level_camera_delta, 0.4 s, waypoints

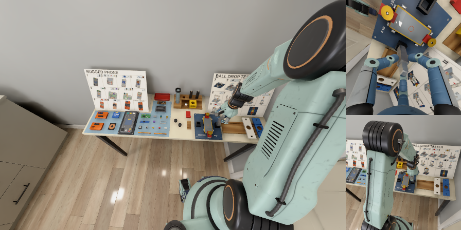R 313 622 385, 0 100 9, 6 -8 99, 26, tips 0 -21 146, 18 10 147, -19 10 147. Base. Camera 744, 0 84 55, 100 0 0

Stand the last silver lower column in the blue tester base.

R500499500500500500508t500496500i504503500m496503500 B500500500
